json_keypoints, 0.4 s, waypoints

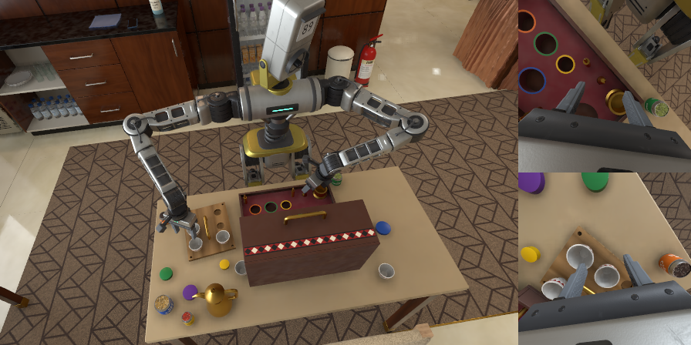R 346 -429 76, 9 -5 -99, -50 -86 0, 66. L 242 96 119, -31 -21 -93, -56 83 0, 69. Base. Camera 950 -186 1105, -64 6 -77, 16 99 -5
{"right": {"points": [335.8, -423.3, 195.7, 368.0, -392.2, 76.3, 324.7, -466.6, 76.3]}, "left": {"points": [279.9, 121.4, 230.3, 217.5, 132.7, 119.2, 267.4, 59.4, 119.1]}, "base": [0.0, 0.0, 0.000]}

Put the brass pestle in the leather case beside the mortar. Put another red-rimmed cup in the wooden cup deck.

{"right": {"points": [413.2, -484.6, 176.0, 481.5, -474.2, 68.8, 438.2, -548.7, 68.7]}, "left": {"points": [379.6, 261.7, 199.3, 306.7, 224.9, 100.9, 383.4, 180.5, 100.5]}, "base": [0.1, 0.0, 0.000]}
